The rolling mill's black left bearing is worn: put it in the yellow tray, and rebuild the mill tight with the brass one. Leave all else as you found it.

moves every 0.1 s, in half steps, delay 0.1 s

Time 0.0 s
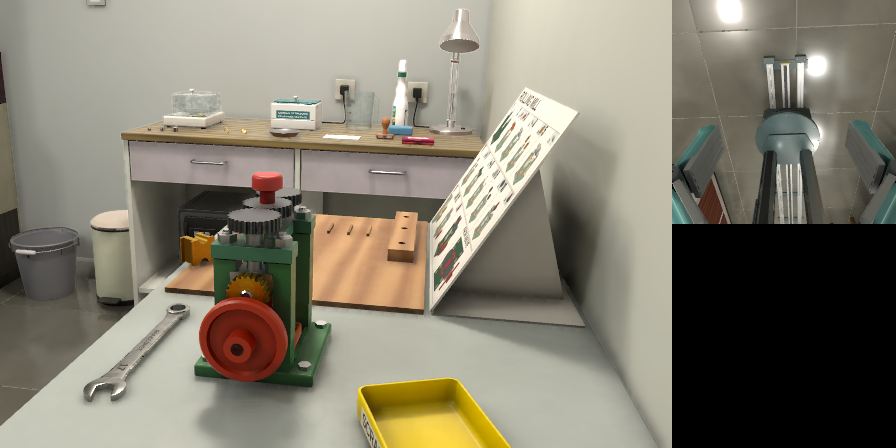C516 R371520410500600500486500401096e347469414

hold
B503500500
B512500500
B524500500
B535500500
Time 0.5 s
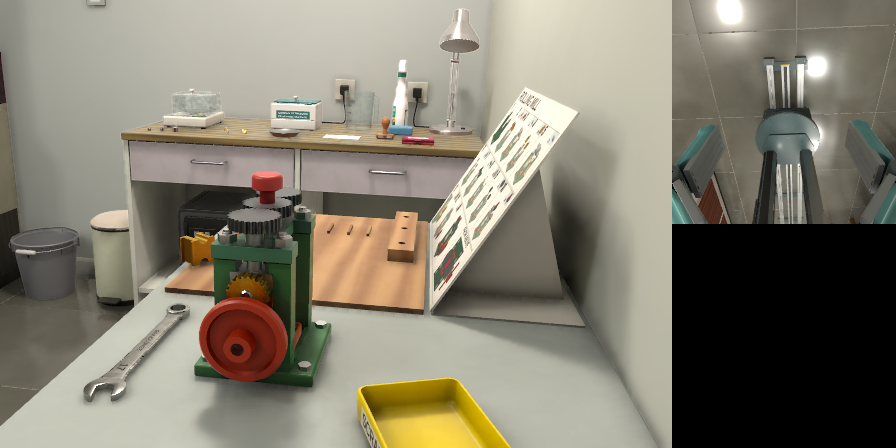C516 R374520410500600500486500401096e349469413

B545500501
B553500501
B560500501
B564500500
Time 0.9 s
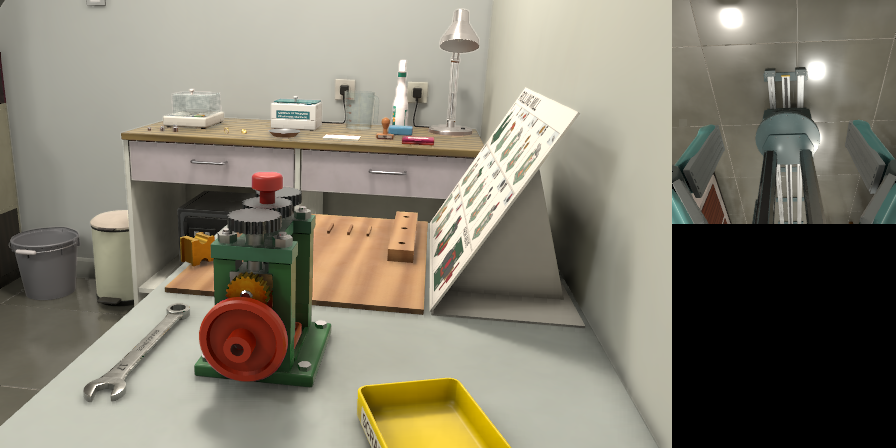C516 R394520407500600500486500401096e367469411

B566500500
B566500501
B563500501
B558500501
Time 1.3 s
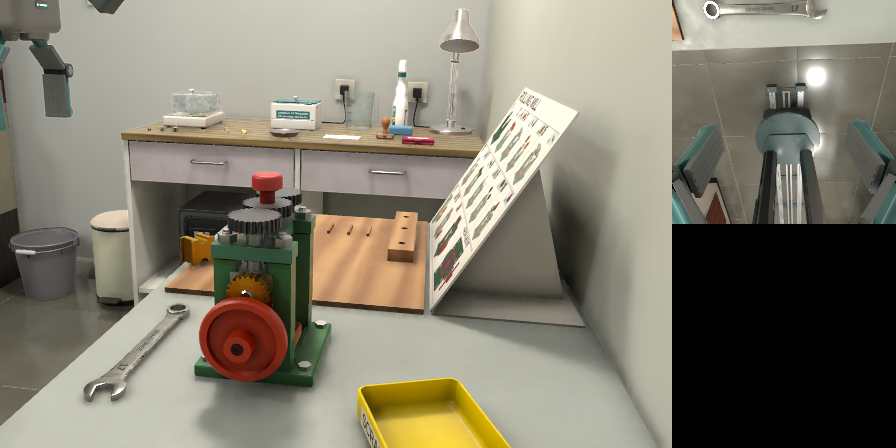C516 R423520403500600500486500401096e395469407

B552499500
B544499500
B534500500
B517500500
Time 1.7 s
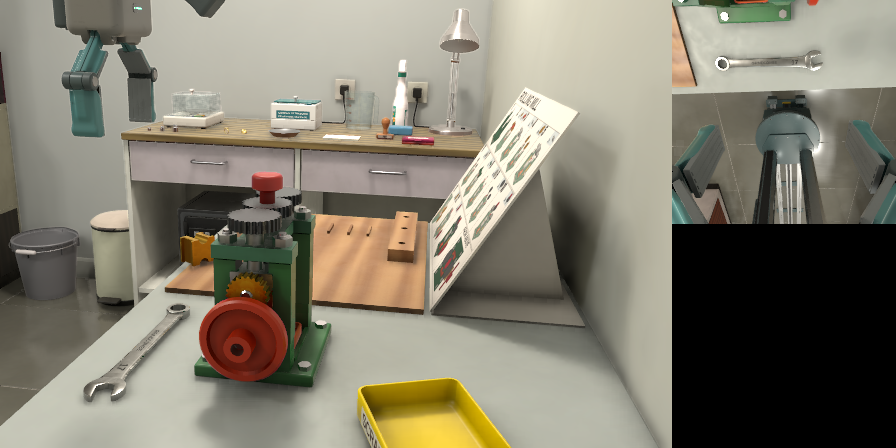C516 R444521400500600500486500401096e418469404

hold
hold
hold
hold
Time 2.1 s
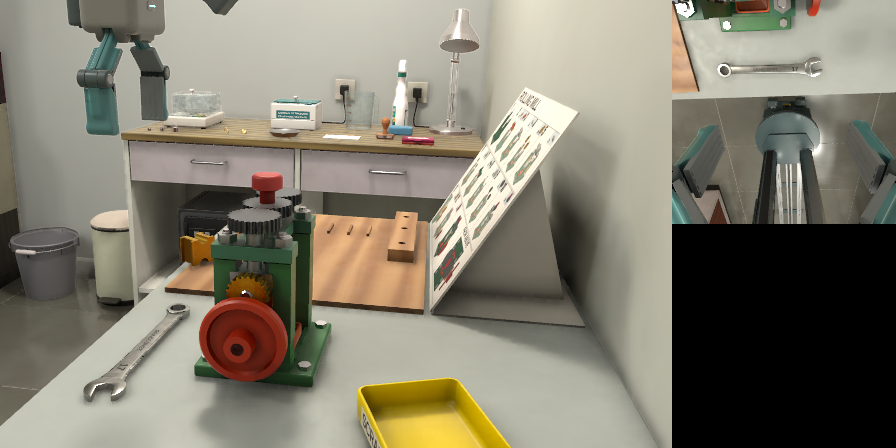C516 R446520400500600500486500401096e422469403

hold
hold
hold
R515498503500500500495
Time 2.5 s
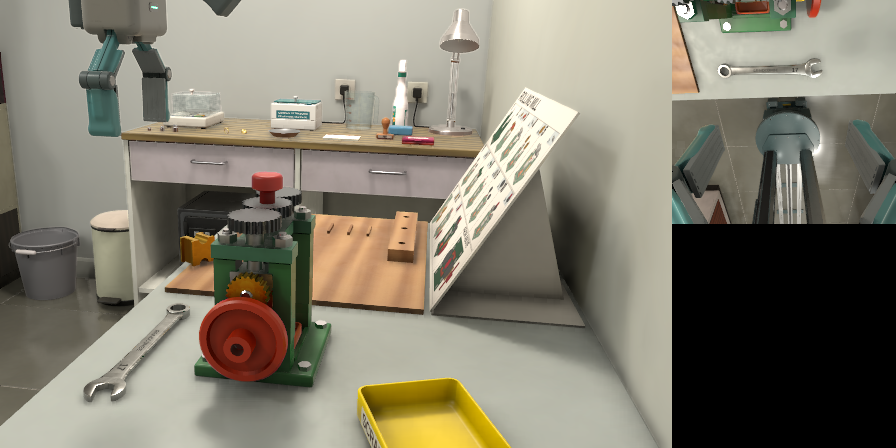C516 R446520400500600500486500401096e422469403

R532494508500500500484
R562488516
R584484522500502500473
R598480524
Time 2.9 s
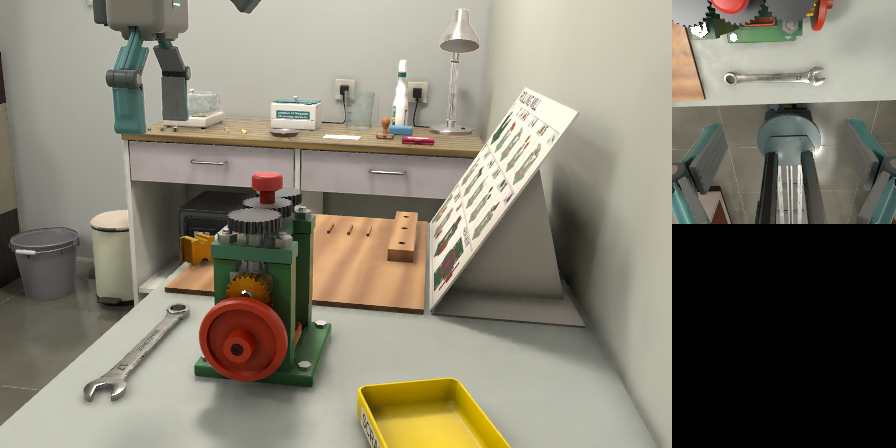C516 R453519402500600500486500401086e427468404

R599480526500502500484
R581484521
R556488516
R530494506
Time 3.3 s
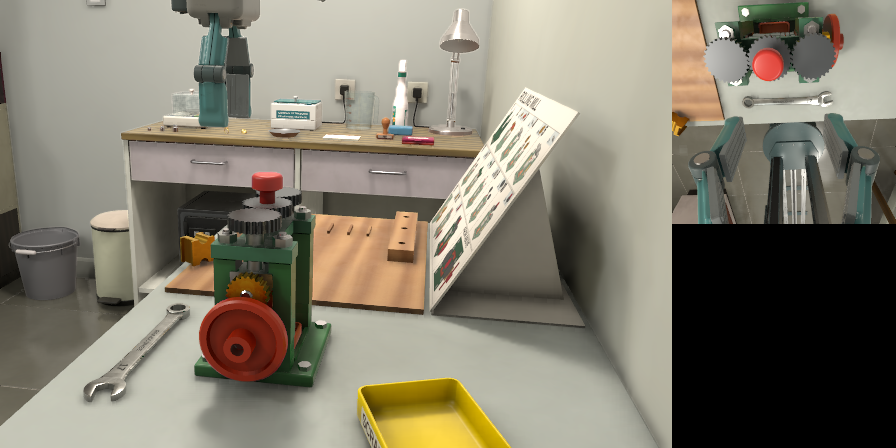C516 R469516406500600500485500401065e443465408

hold
hold
hold
R509514502500500500493
R517528505500500500483
